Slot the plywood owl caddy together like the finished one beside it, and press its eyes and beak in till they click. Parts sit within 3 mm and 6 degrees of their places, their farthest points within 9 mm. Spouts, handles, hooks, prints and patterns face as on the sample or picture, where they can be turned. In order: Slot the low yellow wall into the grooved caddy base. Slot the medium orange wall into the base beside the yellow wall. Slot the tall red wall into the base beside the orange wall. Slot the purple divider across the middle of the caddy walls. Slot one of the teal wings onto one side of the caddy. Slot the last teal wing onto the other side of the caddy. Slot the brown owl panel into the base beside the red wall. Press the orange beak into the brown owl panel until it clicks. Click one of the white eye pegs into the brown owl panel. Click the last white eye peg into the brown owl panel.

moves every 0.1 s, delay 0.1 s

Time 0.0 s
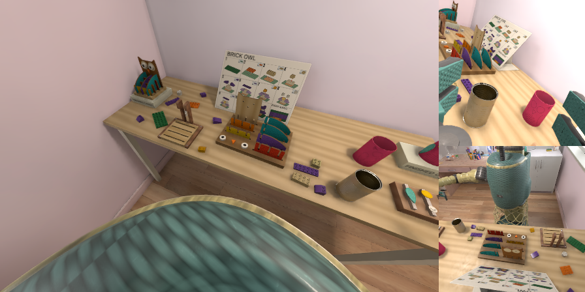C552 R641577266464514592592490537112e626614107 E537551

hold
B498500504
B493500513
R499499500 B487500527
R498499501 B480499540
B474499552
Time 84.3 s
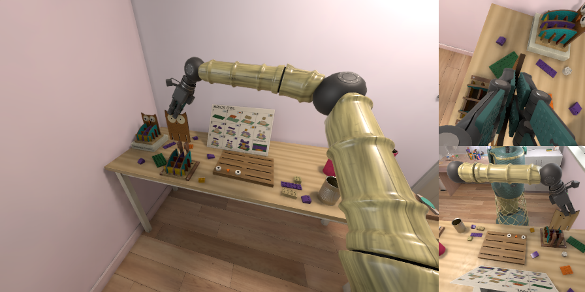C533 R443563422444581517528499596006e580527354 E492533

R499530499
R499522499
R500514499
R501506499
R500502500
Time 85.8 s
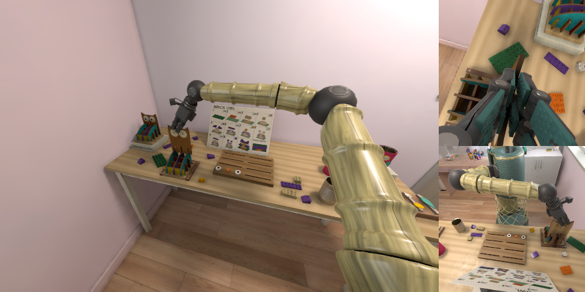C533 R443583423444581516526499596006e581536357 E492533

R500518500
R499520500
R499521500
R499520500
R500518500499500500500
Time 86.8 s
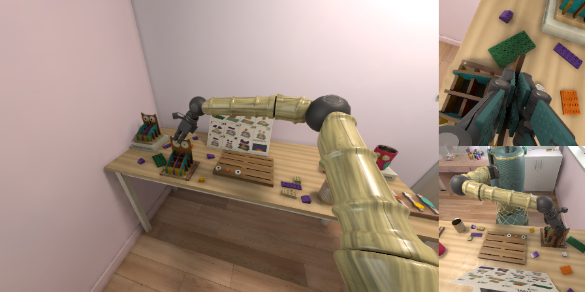C533 R443599423444581516526500596006e583543360 E492533

R498509500
R498508500
R498508500
hold
R497508500
hold
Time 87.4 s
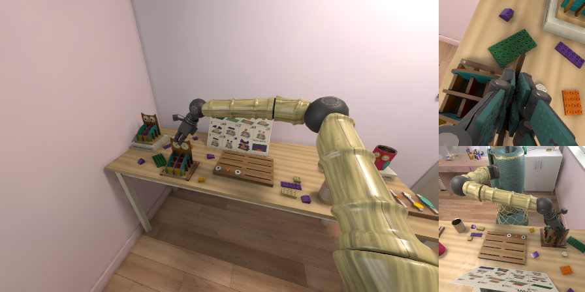C533 R443601423444581516526499596006e582544360 E492533

hold
R498504500499500500510
R499501500
hold
R500497499
R501497499
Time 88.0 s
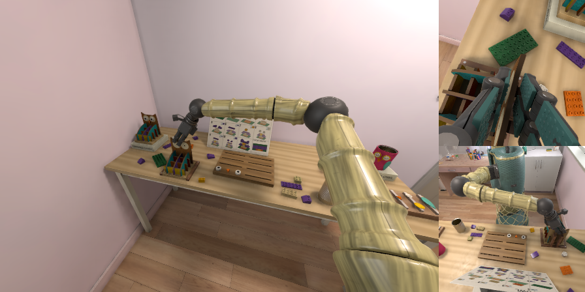C533 R443601423444581515526500597016e582544360 E492533

R501499500
hold
R500500500
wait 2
R500494500
R500486500
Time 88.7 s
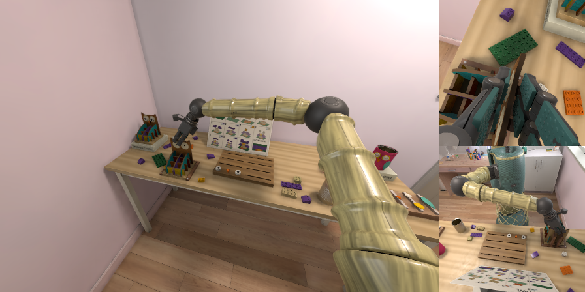C533 R443601423444581515526500597016e582544360 E492533

R499475500
R501469499501499499500
R511474496501496498500
R523484494502492496516
R530496493502487495500
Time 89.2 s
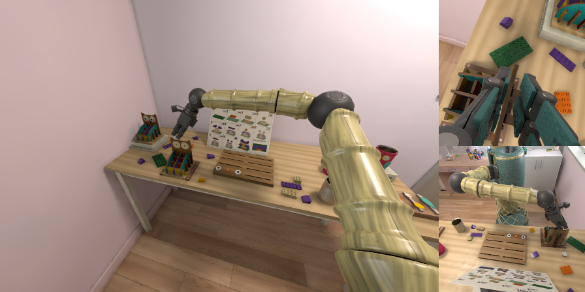C533 R445589422445582514524499597016e584539358 E492533

R529502492503484493500
R528507491503483492500
R528508491503483492500
R530509492503482492500
R530509492503483492500
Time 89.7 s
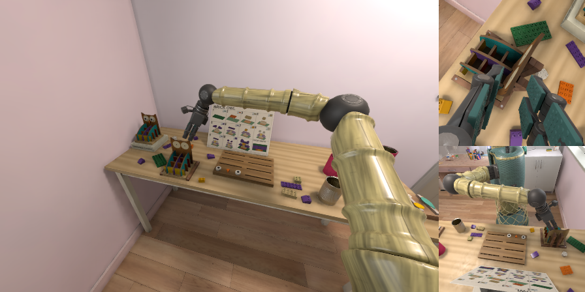C533 R461590418452588505496492600032e593542356 E492533

R530510492503483492500
R529510492504483492500
R529510492504483492500
R529510492503483492500
R528510492503483492500
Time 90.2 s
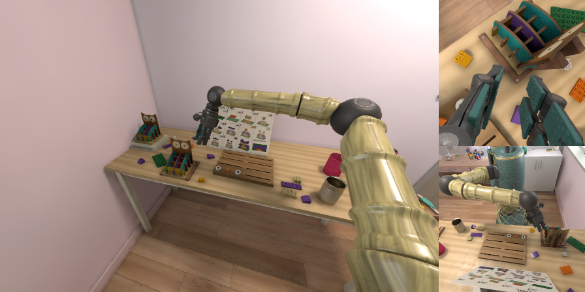C533 R477595413465594499464488592032e601544353 E492533

R528511492503483492500
R528511493503483492500
R529511493503483492500
R528512492503483492500
R527513493504483492500
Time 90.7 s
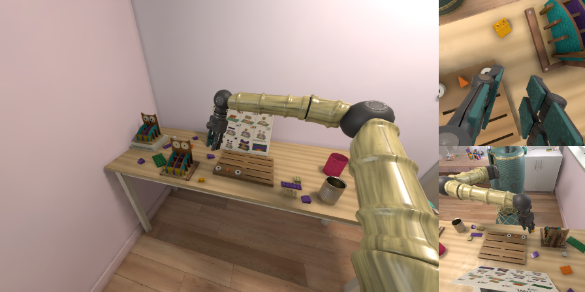C533 R492601409479598496435489576032e608545351 E492533

R527514493504483492500
R526515493503483492500
R525518493503484492500
R522522494503485493500
R515526496502490495500
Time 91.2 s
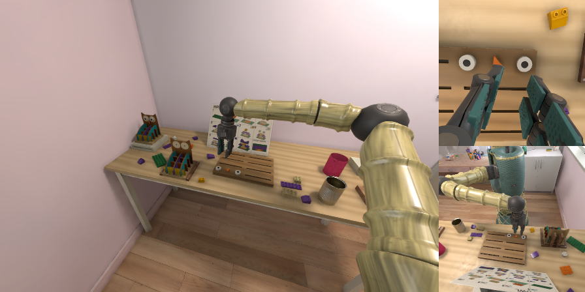C533 R507610406494600499414496551032e614546347 E492533

R508528498501495497500
R503523500
R501514499
R500506499
R499502500
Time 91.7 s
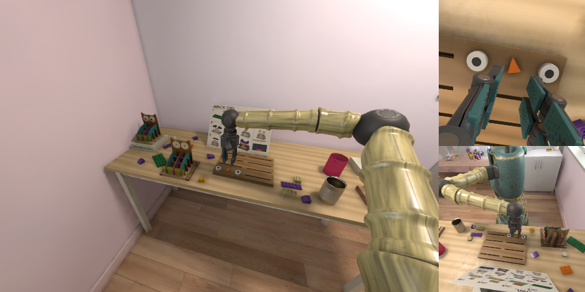C533 R511622404499600500409499542032e616550347 E492533

R499500500
hold
R500501499
R499506500
R499513500
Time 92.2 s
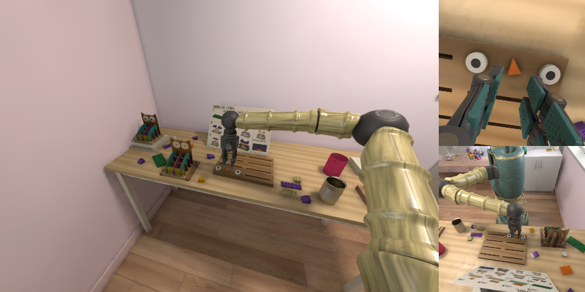C533 R511623404499600500409499542032e616550348 E492533

R499518500
R500519500
R500515500
R499511499
R499506499
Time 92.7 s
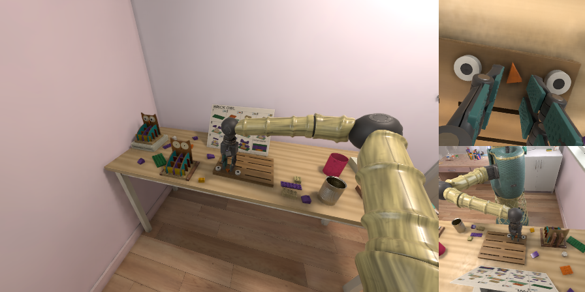C533 R511631405499600500409499542032e616554349 E492533

hold
hold
R500499500500500500468
hold
hold
hold
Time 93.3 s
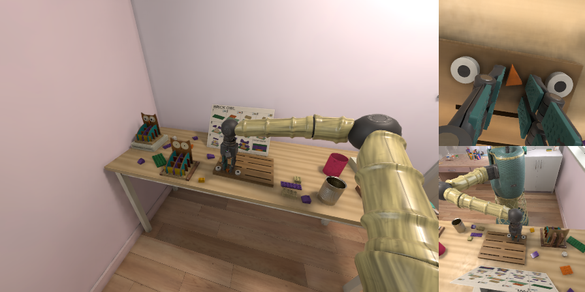C533 R511632405499600500409499542020e616554349 E492533

hold
hold
R500494500
R500486500
R500475500
R498468499501500500500
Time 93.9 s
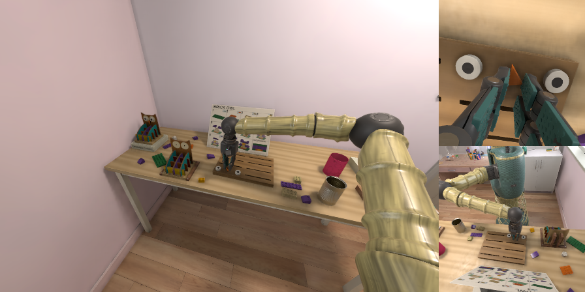C533 R511629405499600500409499542017e616553348 E492533

R492465500504501499500
R485467500509501498500
R478472500514501498500e488480500
R475476500517502498500e486481501
R474479501518502497500
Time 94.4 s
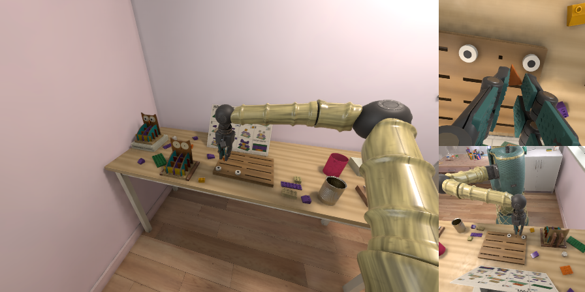C533 R504612405502599516410495543017e613543347 E492533

R474481501518502497500
R473481500519502497500
R473481500519502498500
R472482501518502498500
R472483501518502497500e469482504
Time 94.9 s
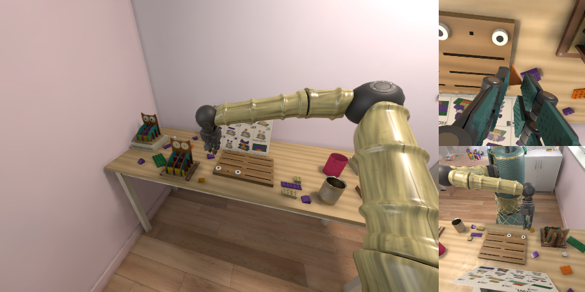C533 R490602405508588548411484544017e601531348 E492533

R471485500518502497500e465484505
R470487500519502497500e462484505
R468489500519502497500e458485505
R468493500519502497500
R468497500518502497500
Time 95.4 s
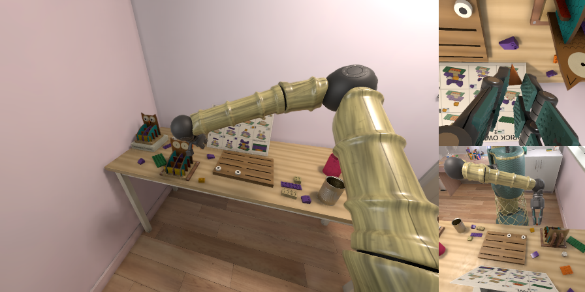C533 R474595406515566573412475541017e582522351 E492533

R468501500518502497500
R469506500519502497500
R470510500519502497500e446505506
R472514500518501497500e448511506
R475518500518501497500
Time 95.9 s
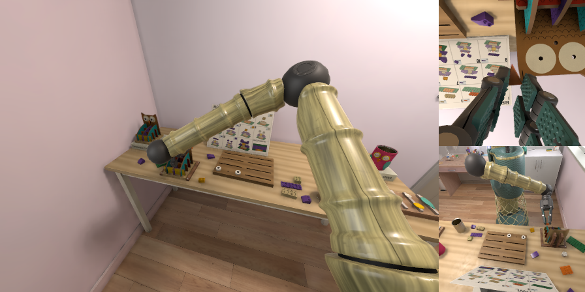C533 R458597406522537590412468535017e555520354 E492533

R476520501519502498500
R475520501518502498500e439511497
R477520504516502497500e438506491
R480517506514501497500e449511493
R488512508508501499500e472513498
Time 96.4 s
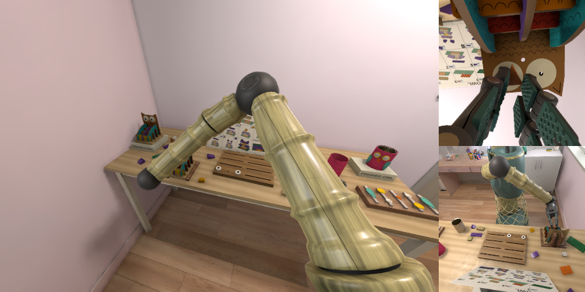C533 R445608408526505596411462526017e524526354 E492533

R496507509503500500500
R499502505
hold
R499500500
hold
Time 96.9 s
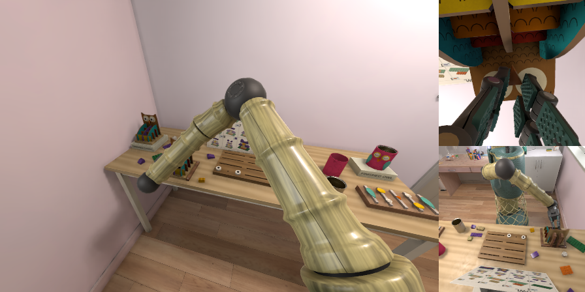C533 R443611410526500597411462524017e516530354 E492533

R501500501
R503500505
R504500510500501500500
R504500511
R502500508499500500500
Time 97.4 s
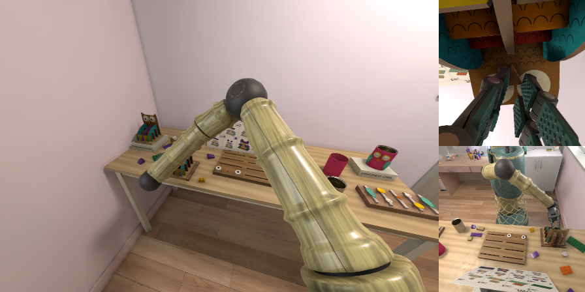C533 R444611413527500596411461525017e517530354 E492533

R502500506
R502499507
R502500508
R502500508
R502500505
